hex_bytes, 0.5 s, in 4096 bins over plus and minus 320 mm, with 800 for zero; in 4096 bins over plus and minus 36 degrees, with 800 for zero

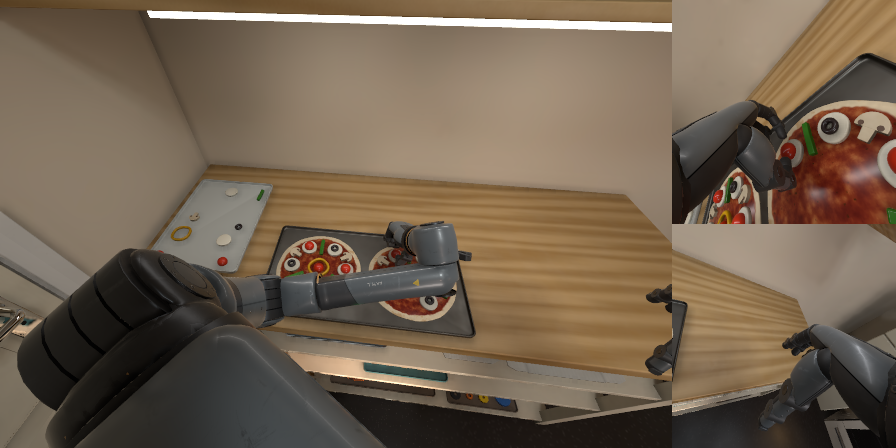R 446 358 128, 0 100 0, 71 0 71, 96, tips 17 -13 122, 29 106 123, 6 107 125, -18 107 121. L 160 566 409, -19 98 4, 2 5 -100, 16, tips 16 -23 108, 26 -67 109, 6 -44 70, -13 -41 61. Base. Head 38 48. Camera 1452, 0 74 67, 100 0 0

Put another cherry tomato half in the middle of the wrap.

80080080080080080000080080080080080080080080080080080080074F7947C57D881B72BC9A7FE7FA7F980080080080080180F8017FF80F800800800800800
